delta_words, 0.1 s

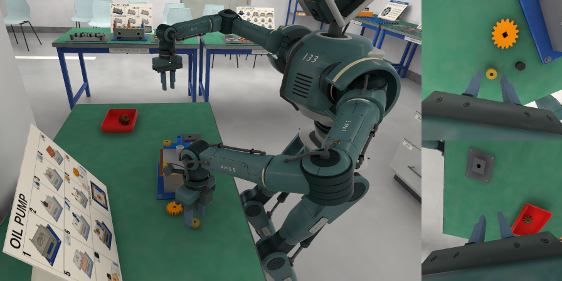R -155 434 1120, 0 100 0, -79 0 -61, 27. L -17 602 572, -1 100 0, 62 0 79, 40. Base. Camera 638, 2 52 85, 100 -4 0

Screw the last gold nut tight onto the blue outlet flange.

R right 0 L down 16 near 1 B500500500
